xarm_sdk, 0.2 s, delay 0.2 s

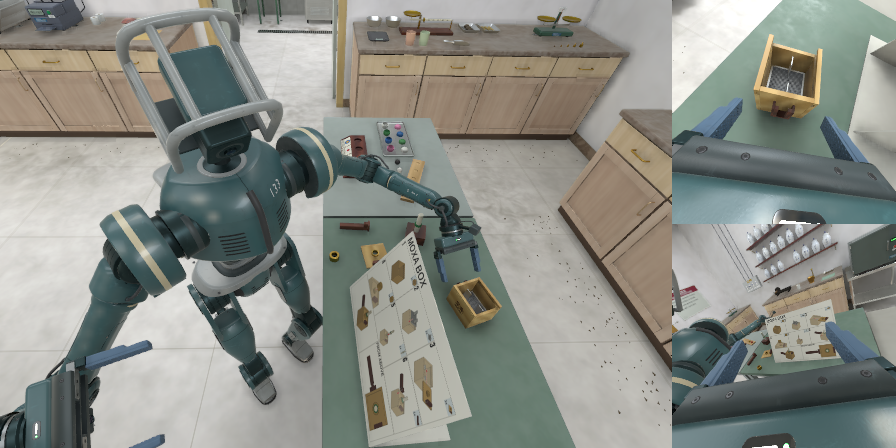R 328 -307 426, 34 94 -7, 91 -34 -22, 110. L 474 452 82, 66 -31 -68, -42 -91 1, 110. Base. Camera 582 -217 894, -47 48 -74, 70 71 2
right.set_servo_cartesian([327.9, -307.3, 426.4, -108.0, -76.9, -2.2])
right.set_gripper_position(850)
left.set_servo_cartesian([473.6, 452.2, 82.3, 179.2, -46.9, -24.1])
left.set_gripper_position(850)
base.move(0.0, 0.0, 0.0)

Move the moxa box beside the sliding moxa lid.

right.set_servo_cartesian([328.0, -307.3, 426.5, -108.0, -76.9, -2.3])
left.set_servo_cartesian([483.1, 447.4, 76.3, 179.1, -46.9, -24.5])
base.move(-0.3, 0.0, 0.0)
